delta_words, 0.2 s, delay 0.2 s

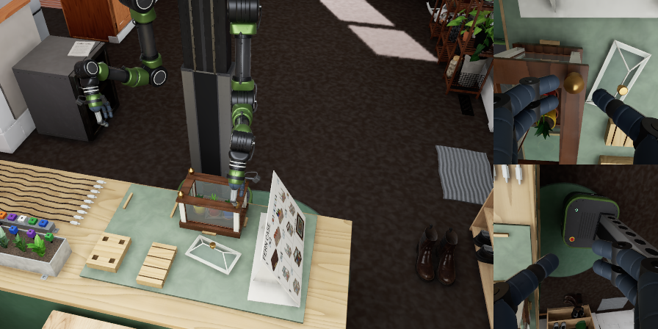R -592 1176 1507, 18 97 17, -2 -17 99, 34, tips 0 -26 145, 12 25 147, -12 25 146. L -24 1238 1113, 0 100 1, -23 1 -97, 34, tips 0 26 145, 12 -25 147, -12 -25 147. Base. Camera 2301, 1 69 72, 100 -1 0

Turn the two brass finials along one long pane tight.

R right 59 down 12 near 59 tipnear 3 ccw 21 open 1t500501500i500500500m500500500 L right 0 tipaway 0 close 1t500500500i500500500m500499500
